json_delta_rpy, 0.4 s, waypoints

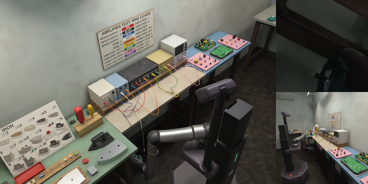R 474 303 437, 71 -67 -23, 69 73 2, 0, tips 17 35 105, 19 55 108, 7 44 68, -9 40 60, -21 39 55. Base. Camera -492 981 2113, 60 -47 -65, -65 -75 -6

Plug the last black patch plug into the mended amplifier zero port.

{"arm": {"position": {"x": -8.6, "y": -0.6, "z": 1.1}, "rotation": {"roll": 3.2, "pitch": 1.7, "yaw": -2.0}, "thumb": {"thumb_x": 1.0, "thumb_y": 7.0, "thumb_z": -2.9}, "index": {"index_x": 1.1, "index_y": -7.6, "index_z": -4.0}, "middle": {"middle_x": 0.0, "middle_y": 0.0, "middle_z": -4.0}, "ring": {"ring_x": -1.0, "ring_y": 1.0, "ring_z": -2.9}, "little": {"little_x": -0.3, "little_y": 1.0, "little_z": -2.7}}, "base": {"forward": 0.2, "left": 0.1, "turn_left": 0.0}}
